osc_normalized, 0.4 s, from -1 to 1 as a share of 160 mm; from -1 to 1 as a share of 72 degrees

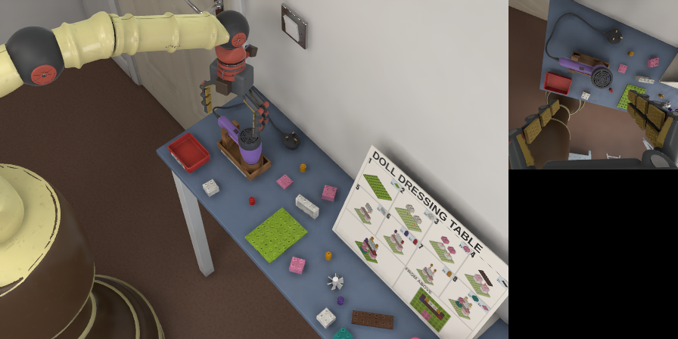R 542 -338 1009, -16 -4 -99, 5 -100 4, 132. Base. Camera -242 -983 2392, 42 32 -85, 54 -84 -5

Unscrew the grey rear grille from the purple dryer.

[0.128, -0.301, 0.058, 0.011, -0.104, -0.263, -1.00, 0.000, 0.000, 0.000]
